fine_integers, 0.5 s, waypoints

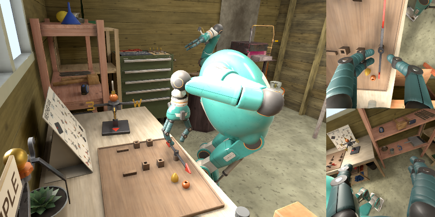R 285 -295 361, 70 51 -50, 48 -85 -21, 126, tips 0 -75 146, 12 74 147, -12 74 147. L 175 536 98, 1 1 -100, -80 -60 -2, 28, tips 0 23 146, 12 -22 146, -12 -22 147. Base. Camera 20 1261 525, 26 -89 -37, -96 -29 2
28542,-29452,36098,-23553,-4701,-12613,12610,0,-7488,14559,1151,7363,14674,-1152,7362,14674,17462,53622,9753,-27917,14062,-126,2824,0,2316,14558,1151,-2222,14645,-1152,-2215,14690,0,0,0

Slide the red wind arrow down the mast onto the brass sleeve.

28536,-29466,36084,-23555,-4699,-12615,12610,0,-7487,14560,1151,7361,14675,-1152,7360,14675,17241,53594,4496,-27954,14392,9,2833,0,2281,14554,1152,-2233,14640,-1151,-2172,14681,-8,-24,3
